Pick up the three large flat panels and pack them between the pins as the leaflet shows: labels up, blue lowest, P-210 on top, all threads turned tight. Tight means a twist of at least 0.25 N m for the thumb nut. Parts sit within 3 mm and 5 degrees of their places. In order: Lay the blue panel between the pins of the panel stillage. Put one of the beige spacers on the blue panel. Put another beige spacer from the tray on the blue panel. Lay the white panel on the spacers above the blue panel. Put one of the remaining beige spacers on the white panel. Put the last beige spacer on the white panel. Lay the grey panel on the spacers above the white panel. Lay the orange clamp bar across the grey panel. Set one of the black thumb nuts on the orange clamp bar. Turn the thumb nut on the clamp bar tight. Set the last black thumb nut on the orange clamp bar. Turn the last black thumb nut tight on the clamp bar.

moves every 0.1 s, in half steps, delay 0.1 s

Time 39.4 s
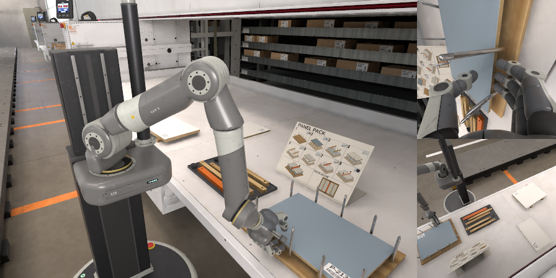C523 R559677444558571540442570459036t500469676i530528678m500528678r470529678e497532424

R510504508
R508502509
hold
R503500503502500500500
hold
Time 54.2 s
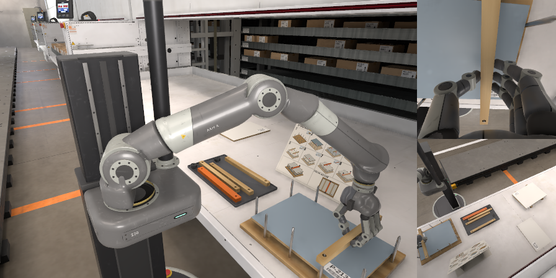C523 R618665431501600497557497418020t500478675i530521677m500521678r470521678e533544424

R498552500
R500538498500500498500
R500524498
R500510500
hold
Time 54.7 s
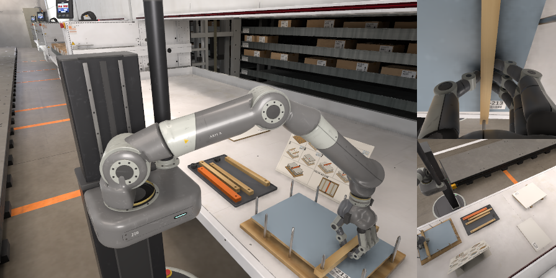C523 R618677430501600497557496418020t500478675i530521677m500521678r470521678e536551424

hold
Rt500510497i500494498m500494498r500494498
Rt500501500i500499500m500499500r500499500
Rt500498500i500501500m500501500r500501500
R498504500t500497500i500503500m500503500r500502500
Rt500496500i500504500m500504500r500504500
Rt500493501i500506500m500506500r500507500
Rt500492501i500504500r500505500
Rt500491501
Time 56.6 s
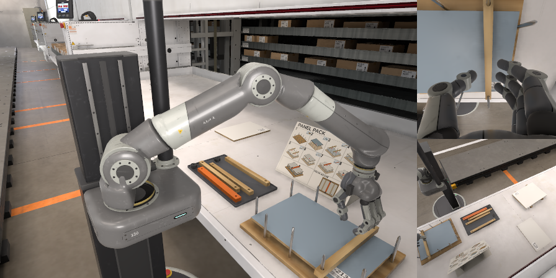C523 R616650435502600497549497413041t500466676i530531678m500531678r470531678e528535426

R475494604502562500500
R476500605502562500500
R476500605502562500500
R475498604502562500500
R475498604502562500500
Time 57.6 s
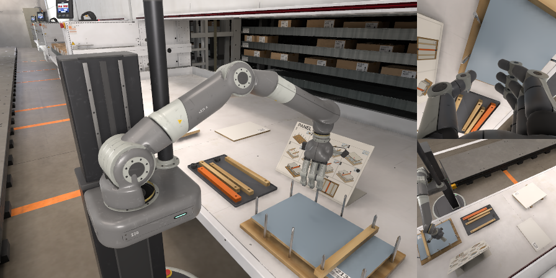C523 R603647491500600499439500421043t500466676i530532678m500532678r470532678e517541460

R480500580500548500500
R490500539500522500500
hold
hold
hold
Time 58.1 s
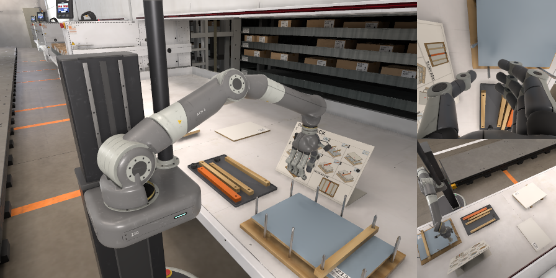C523 R599647508500600499416500446043t500466676i530532678m500532678r470532678e514547469

B498500500
B491500500
B481500500
B471500500
B462500500
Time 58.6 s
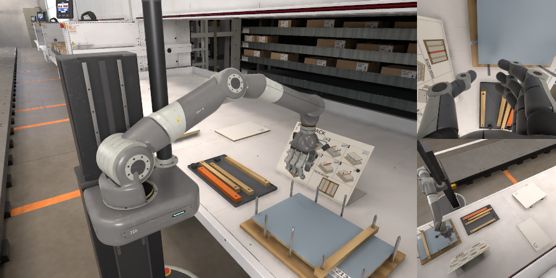C523 R597647511500600500416500445043t500466676i530532678m500532678r470532678e511547472

B454500500
B448500500
B442500500
B437500500
B433500500
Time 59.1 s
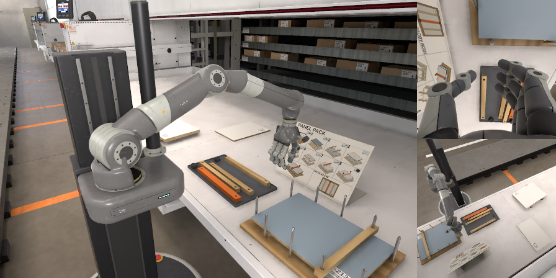C523 R583647533500600500416500445043t500466676i530532678m500532678r470532678e497547494

B432500500
B433500500
B435500501
B438500501
B442500500
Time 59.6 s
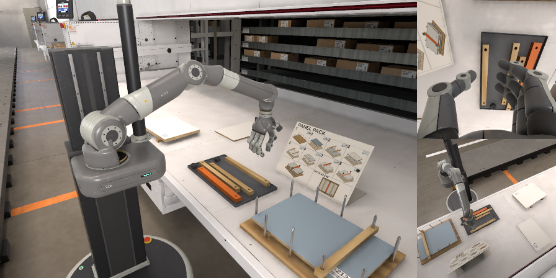C523 R563647564500600500416500445043t500466676i530532678m500532678r470532678e478547525

B448500500
B455500500
B463500500
B472500500
B482500500
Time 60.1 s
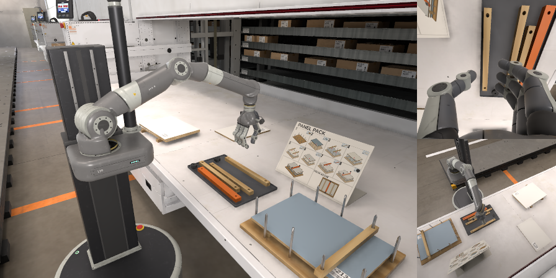C523 R549647587501600500416500445043t500466676i530532678m500532678r470532678e463547548

B492500500
hold
hold
R503544497t500501500m500499500
R507590494t500504499i500498500m500497499r500498500
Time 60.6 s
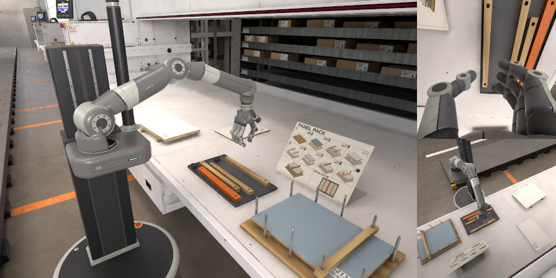C523 R546647591500600500416500445043t500466676i530532678m500532678r470532678e460547552

R510610492t500502500i500497500m500498500
R509604494502498498500t500504499i500498500m500498500
R509604492t500501500i500499500
R509598492t500503500i500499500m500498500r500499500
R505560495502500500500t500499500m500501500
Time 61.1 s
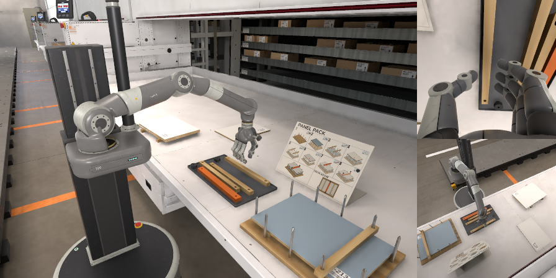C523 R548674589500600500417500445037t500469675i530530678m500529678r470530678e466564552

R502518500m500501500
Rm500501500
hold
R500500500
hold
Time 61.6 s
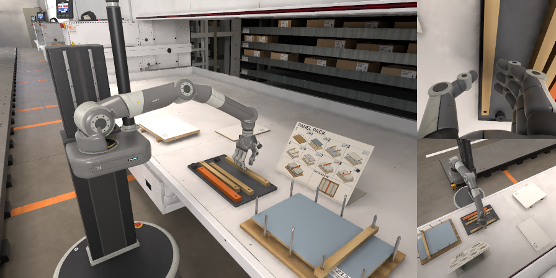C523 R549681589501600500417501445038t500468675i530529678m500530678r470529678e468569551

R500508500
R498522500
R498532500
R500532500
R502524502t500507500i500492500m500492500r500493500
R505512505t500511500i500489500m500488500r500489500
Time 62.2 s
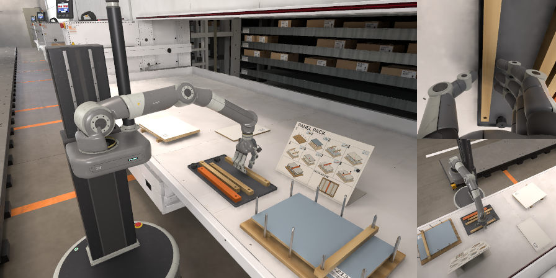C523 R549687589500600500417501445038t500468675i530529678m500530678r470529678e468574551

R507502505t500511500i500489500m500488500r500489500
R502500502t500500499i500502500m500502500r500502500
Rt500500498i500501498m500502498r500503499
Rt500505498i500496498m500497498r500498499
Rt500509498i500493499m500493499r500494499
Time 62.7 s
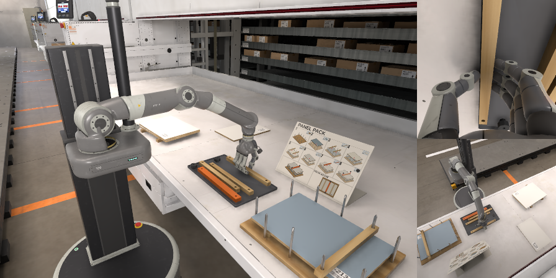C523 R550689590501600500417501445026t500474675i530524678m500523678r470524678e469577551

hold
Rt500509498i500494499
Rt500510498r500495499
R500494500t500510497i500493498m500494498
R500462500t500511497m500493498
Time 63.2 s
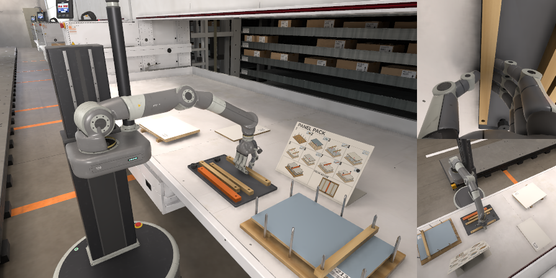C523 R550689590501600500417501445022t500476675i530522678m500522678r470521678e469577551

R500426500
R500406502t500512496i500492498m500493498r500494498
R500406500500498500500
R501408496t500513495m500492497r500493497
R499410488500494500500
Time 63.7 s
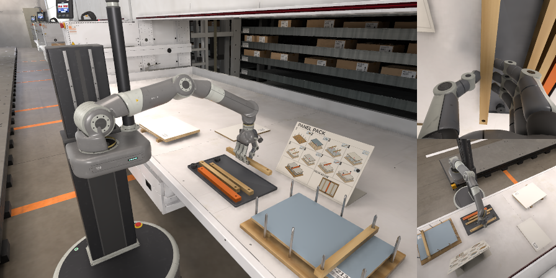C523 R550671590501600501417502444021t500476676i530521678m500521678r470521678e466563551

R503420467500480500500t500515495i500491497m500491497r500492498
R508434441498466502500
R513458415498452502500t500516494i500490497m500490497r500492498
R516480401500442500500
R516490394500440500500t500517493i500489496r500491496
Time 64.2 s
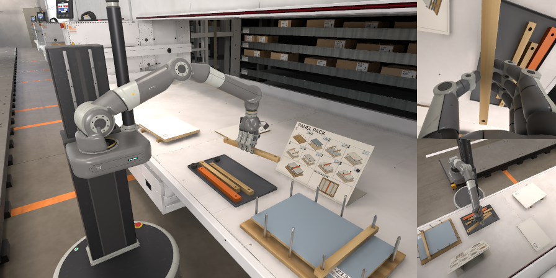C523 R552652578501600501434502425021t500477675i530521678m500521678r470521678e465546545

R514492395500438500500
R514492395498438500500t500519493m500489496r500490497
R516492394498438500500
R516492394500438500500
R514494395500440502500
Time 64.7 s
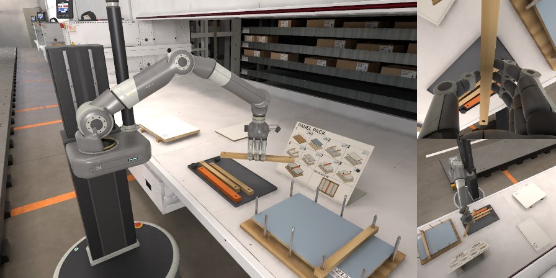C523 R556649549501600501487501401020t500477675i530521678m500521678r470521678e470536527

R514490395500440502500
R515492397500440500500
R516492394500438500500
R514492403500442500500
R507496439500466500500
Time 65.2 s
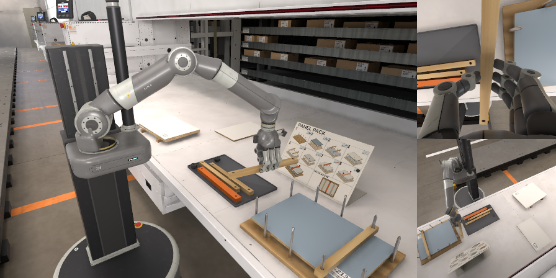C523 R561648520500600501544501410020t500477675i530521678m500521678r470521678e474532508

R502498481
R500498502498498500500
hold
hold
hold
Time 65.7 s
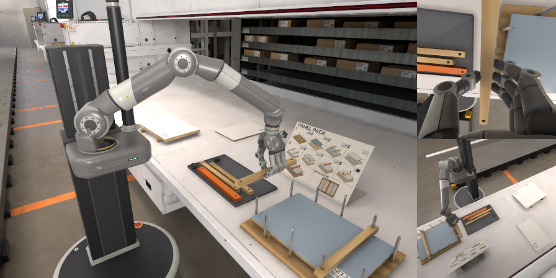C523 R562647512499600501558501419020t500477675i530521678m500521678r470521678e475532503

B508500500
B522500500
B537500501
B547500501
B554500501
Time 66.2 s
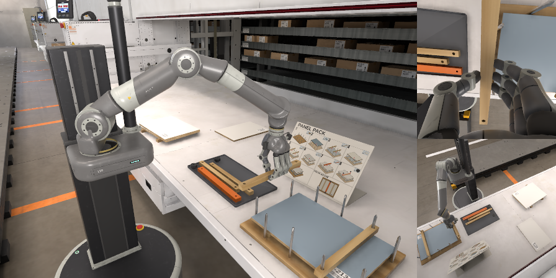C523 R566647504500600500558501418020t500477675i530521678m500521678r470521678e480532496

B555500501
B551500501
B541500501
B529500500
B514500500
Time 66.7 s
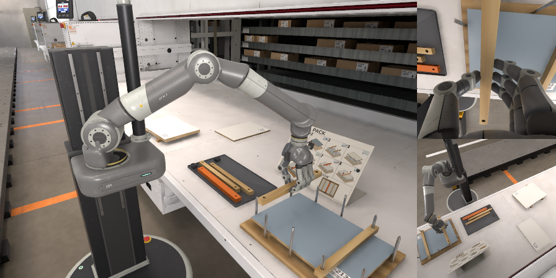C523 R581647482499600501558501419020t500477675i530521678m500521678r470521678e494532473

hold
R497498503500500498500
hold
hold
hold
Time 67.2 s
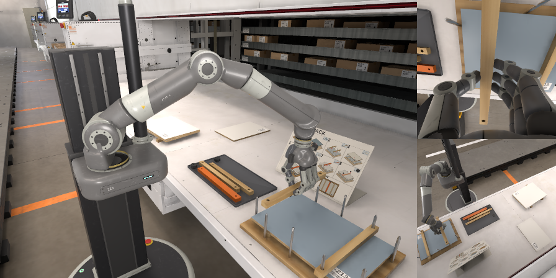C523 R583647479500600501558501419020t500477675i530521678m500521678r470521678e496532470

hold
R500520500
R498540500
R498546500
R498536500
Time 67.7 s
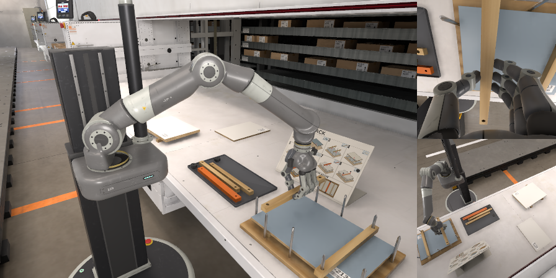C523 R583653479500600501558501419020t500477675i530521678m500521678r470521678e497534471

R500526500500500500500
R500522500
R500526500
R500532500
R500542500
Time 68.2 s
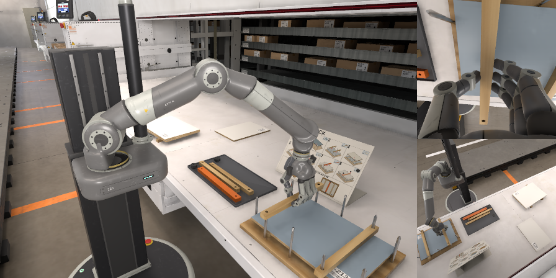C523 R583661479499600501558501419020t500477675i530521678m500521678r470521678e500539471

R498550500
R498552500
R500548498
R500536498
R500524500
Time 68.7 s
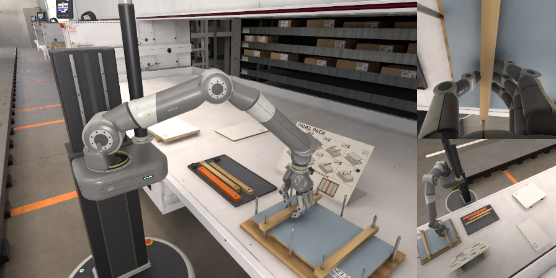C523 R583675479499600501558501419020t500477675i530521678m500521678r470521678e503547471

hold
R500502500
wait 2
Rt500510497i500494498m500494498r500495498
Rt500499500i500499500m500499500r500499500
Rt500498500i500501500m500501500r500501500
Rt500497500i500503500m500503500r500503500
Rt500497500i500504500m500504500r500504500
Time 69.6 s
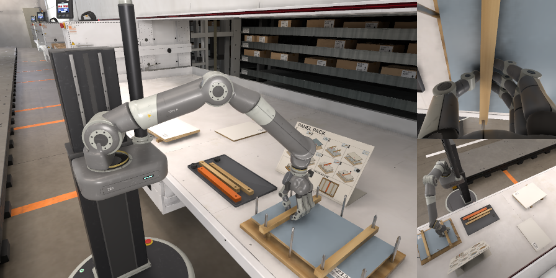C523 R583677479500600501558501419023t500475676i530522678m500522678r470521678e504549471

Rt500494500i500507500m500507500r500507500
Rt500496500i500507500
Rt500497500i500506500
hold
Ri500501500
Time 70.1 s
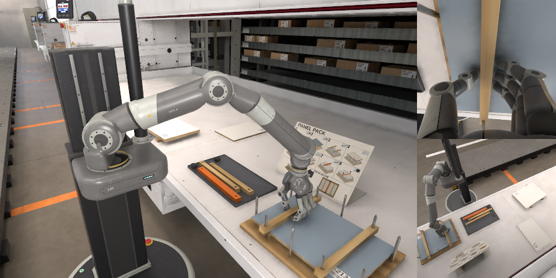C523 R583677479500600501558501419035t500470676i530529678m500529678r470529678e504549471

R500476500i500499500
R500436500
R500406500
R498398500
R500406490504508499500t500505500i500495500m500495500r500495500
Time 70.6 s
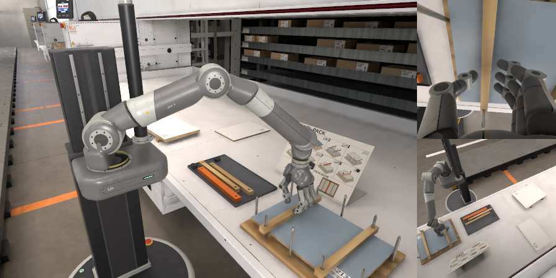C523 R583665479500600501558501419037t500469676i530529678m500529678r470529678e501541471

R500420471509520496500
R500444451514532491500i500495500m500495500r500495500
R501474436518544488500t500505500i500495500m500495500r500495500
R499494429522550487500t500502500i500499500m500498500r500498500
R500500424524552487500t500508498i500496499m500495499r500495499
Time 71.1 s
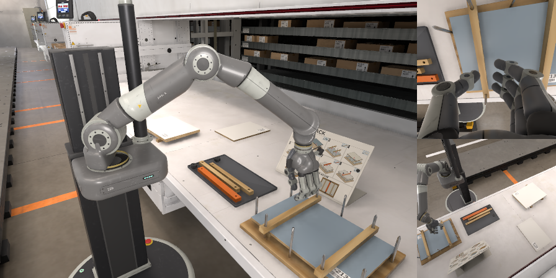C523 R583647470508599510538506408026t500474676i530524678m500523678r470523678e493526463

R500500424526552486500t500502500i500498500m500498500r500498500
R501500426528552488500t500506498i500496499m500496499r500496499
R501500426528550490500t500499501i500499500m500501500r500501500
R501500426531548491500m500501500r500501500
R499500427533546493500
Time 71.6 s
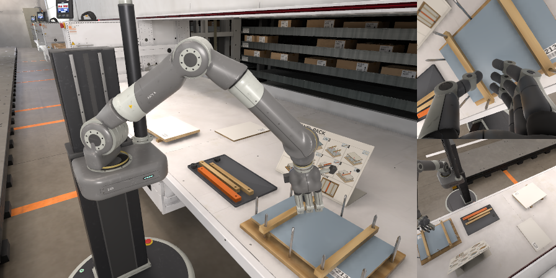C523 R584647450528593524491528404016t500480675i530520678m500519678r470519678e488521444

R501502426536546494500
R501502426538546496500
R501500426540544496500
R501500426540542496500
R501502428542542497500
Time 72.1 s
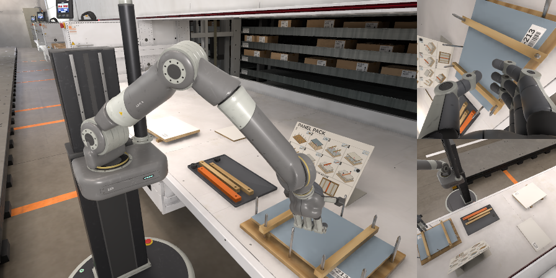C523 R584647430546581537456557431019t500478676i530520678m500521678r470521678e482524421

R500500445532532497500
R500500473516514499500
hold
hold
hold
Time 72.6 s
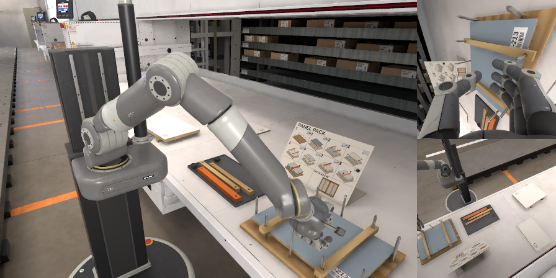C523 R585647419556571543444571457019t500478676i530520678m500521678r470521678e478529409

hold
B497500500
B493500500
R498498500 B490500500
B486500500
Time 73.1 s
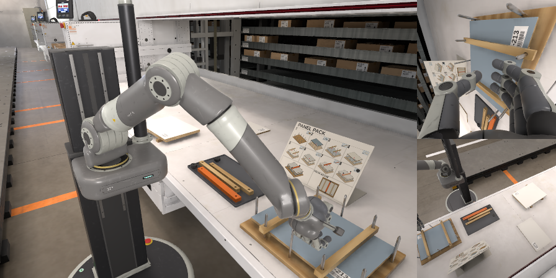C523 R584647420556571543444571457019t500478676i530520678m500521678r470521678e477529410

B483500500
B479500500
B476500500
B473500500
B470500500
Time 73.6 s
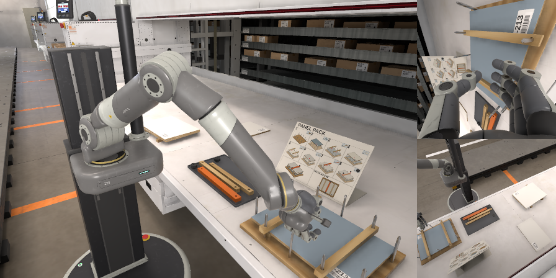C523 R578647428556571543444571457019t500478676i530520678m500521678r470521678e472529418

B466500500
B463500499
B460500499
B457500500
B454500500
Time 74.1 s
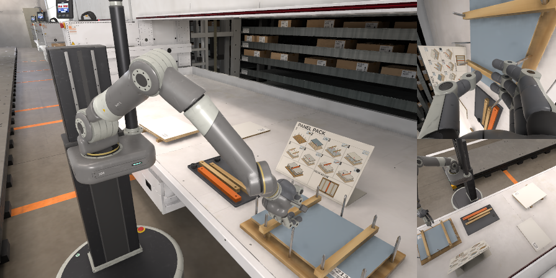C523 R568647444556571543444571457019t500478676i530520678m500521678r470521678e461529434

B451500500
B449500500
B446500500
B444500499
B442500499
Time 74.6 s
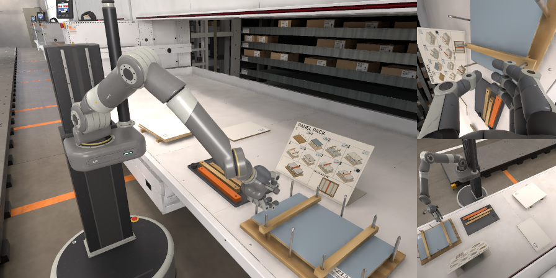C523 R553647467556571543444571457019t500478676i530520678m500521678r470521678e447529457

B440500500
B437500500
B435500500
B433500499
B432500499
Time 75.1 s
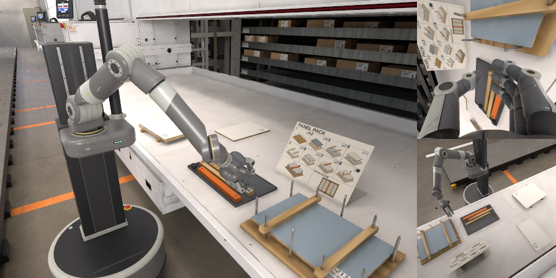C523 R535647495556571543444571457019t500478676i530520678m500521678r470521678e428529486

B431500500
B429500500
B428500500
B427500499
B427500499
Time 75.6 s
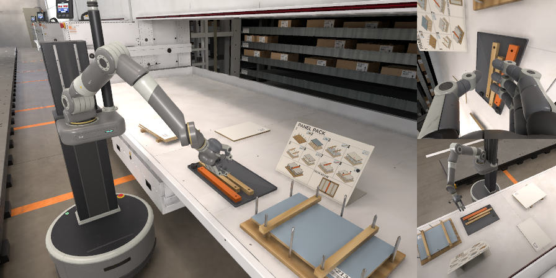C523 R514647528556571543444571457019t500478676i530520678m500521678r470521678e407529518

B426500500
B425500500
B424500499
B424500499
B425500500
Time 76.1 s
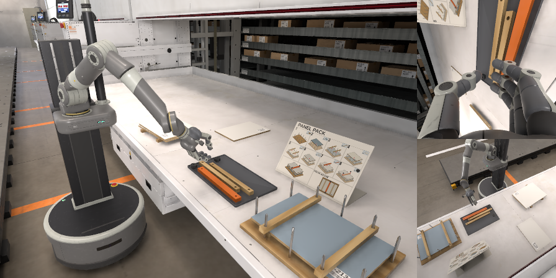C523 R492647562556571543443571457019t500478676i530520678m500521678r470521678e385529553

B425500500
B425500500
B425500499
B426500499
B427500500
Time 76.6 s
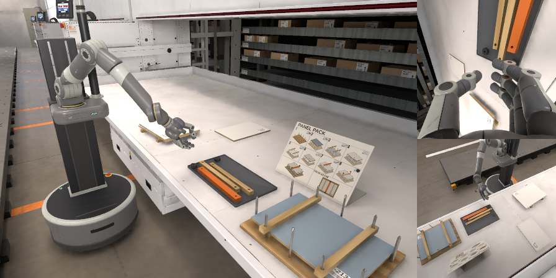C523 R469647597556571543443571458019t500478676i530520678m500521678r470521678e363529588

B428500500
B429500500
B430500499
B432500499
B433500500
